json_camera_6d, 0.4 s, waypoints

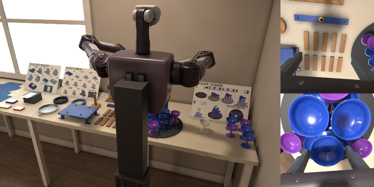R 169 94 1522, 0 91 41, 63 -32 71, 80. L -164 -75 1675, 1 91 41, 94 13 -30, 110. Base. Camera 877, -1 -91 -41
{"right": {"position": [0.169, 0.094, 1.522], "rotation": [-0.777, -0.255, 0.576, 0.630, -0.320, 0.708], "gripper": 0.080}, "left": {"position": [-0.164, -0.075, 1.675], "rotation": [0.328, -0.385, 0.863, 0.945, 0.128, -0.302], "gripper": 0.110}, "base": [0.000, 0.000, 0.000]}

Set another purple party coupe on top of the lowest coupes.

{"right": {"position": [0.222, 0.076, 1.498], "rotation": [-0.760, -0.262, 0.594, 0.649, -0.314, 0.692], "gripper": 0.096}, "left": {"position": [-0.164, -0.075, 1.675], "rotation": [0.328, -0.386, 0.862, 0.945, 0.129, -0.301], "gripper": 0.110}, "base": [0.000, 0.000, 0.000]}
